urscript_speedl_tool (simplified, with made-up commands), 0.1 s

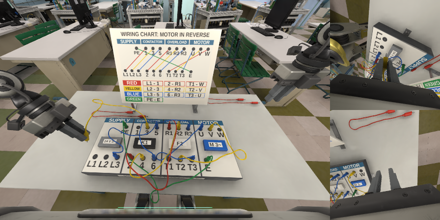R 400 282 295, 0 100 0, 100 0 0, 21. L -275 339 174, 49 86 -17, -8 23 97, 12. Base. Head 0 50. Camera 497, 0 77 64, 100 0 0

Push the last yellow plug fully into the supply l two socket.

right: speedl(in_tool([0.000, 0.000, 0.000, 0.00, 0.00, 0.00]), a=5)
right: rq_move(205)
left: speedl(in_tool([-0.008, -0.077, 0.124, -0.24, -0.63, 0.56]), a=5)
left: rq_move(255)
set_base([0.000, 0.000, 0.00])
set_head([0.00, 0.00])
